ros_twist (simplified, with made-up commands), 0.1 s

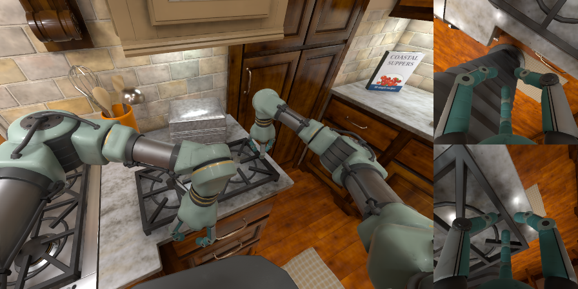R 594 -338 66, 1 -11 -99, -76 -64 7, 34, tips 0 -25 146, 22 13 147, -21 12 147. L 316 -9 112, -5 26 -96, 94 -32 -14, 35, tips 0 26 147, 22 -12 147, -22 -13 147. Base. Head -14 41. Camera 110 -24 591, 72 -18 -66, -25 -97 0

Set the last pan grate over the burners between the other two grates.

right_twist: {linear: {x: 0.000, y: 0.000, z: 0.000}, angular: {x: 0.00, y: 0.00, z: 0.00}}
right_gripper: {position: 0.034}
right_thumb: {thumb_x: 0.000, thumb_y: 0.000, thumb_z: 0.000}
right_index: {index_x: 0.000, index_y: 0.000, index_z: 0.000}
right_middle: {middle_x: 0.000, middle_y: 0.000, middle_z: 0.000}
left_twist: {linear: {x: 0.262, y: -0.003, z: -0.052}, angular: {x: 0.00, y: 0.00, z: 0.00}}
left_gripper: {position: 0.036}
left_thumb: {thumb_x: 0.000, thumb_y: 0.000, thumb_z: 0.000}
left_index: {index_x: 0.000, index_y: 0.000, index_z: 0.000}
left_middle: {middle_x: 0.000, middle_y: 0.000, middle_z: 0.000}
cmd_vel: {linear: {x: 0.000, y: 0.000}, angular: {z: 0.00}}
head: {pan: 0.00, tilt: 0.00}
